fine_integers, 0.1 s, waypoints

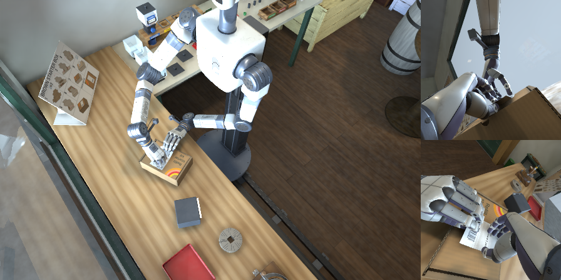R 514 54 897, 3 -11 -99, -23 97 -11, 36, tips 15 21 125, 21 71 125, 4 73 125, -12 73 122, -27 75 109. L 454 39 905, 83 38 -41, -38 -15 -91, 18, tips 15 -29 125, 21 -62 125, 4 -62 125, -13 -63 122, -27 -66 110. Base. Camera 753 744 2244, -33 -39 -86, -78 63 2
51405,5431,89650,-3698,31015,-1778,3582,1533,2093,12450,2082,7083,12466,402,7268,12515,-1227,7282,12165,-2742,7531,10936,45405,3903,90458,-17238,11328,-7166,1819,1505,-2927,12497,2105,-6248,12531,430,-6244,12501,-1274,-6307,12159,-2722,-6559,10952,0,0,0

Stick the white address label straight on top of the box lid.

51505,5332,89111,-3662,31072,-1806,4209,1536,2106,12449,2082,8383,12666,398,7285,12549,-1230,7259,12166,-2745,7528,10939,44568,3586,90457,-17249,11331,-7166,1855,1402,-2943,12478,2103,-6255,12529,432,-6252,12499,-1272,-6250,12182,-2724,-6564,10950,-3,16,5
